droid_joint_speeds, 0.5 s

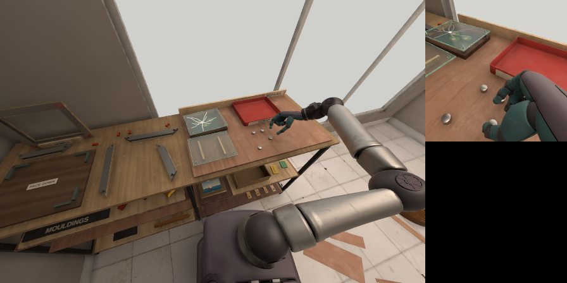R joints 78 71 83 73 -23 76 -30, 516 -198 87, -27 49 -83, 87 48 0, 20, tips 15 22 125, 15 71 125, 7 44 74, -10 40 65, -22 39 60. Torso joints 587. Base. Camera 18 148 609, 64 -3 -77, -5 -100 0

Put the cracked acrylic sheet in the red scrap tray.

[-0.01, -0.04, 0.01, -0.02, 0.03, 0.03, 0.02, 0.79, 0.000, 0.000, 0.000, 0.000, 0.000, 0.000, 0.000, 0.000, 0.000, 0.000, 0.000, 0.000, 0.000, 0.000, 0.000, 0.000, 0.000, 0.000, 0.000]
